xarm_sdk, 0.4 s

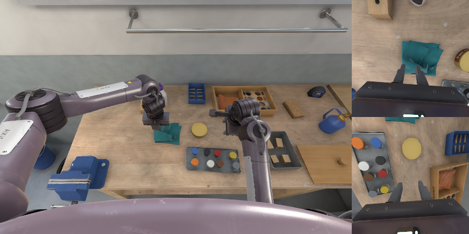R 475 -219 141, 26 -1 -97, 96 -5 26, 42. L 508 83 75, 8 0 -100, -3 -100 -1, 27. Base. Head 0 56. Camera 127 0 740, 56 0 -83, 0 -100 0
right.set_servo_cartesian([475.0, -218.7, 140.8, 164.8, -0.2, 87.0])
right.set_gripper_position(326)
left.set_servo_cartesian([507.6, 83.2, 74.8, -179.7, -4.8, -1.8])
left.set_gripper_position(210)
base.move(0.0, 0.0, 0.0)
head.move(0.0, 56.0)

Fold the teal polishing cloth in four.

right.set_servo_cartesian([474.9, -219.3, 140.8, 164.8, -0.3, 87.0])
left.set_servo_cartesian([501.8, 26.9, 48.5, -179.8, -2.0, -0.2])
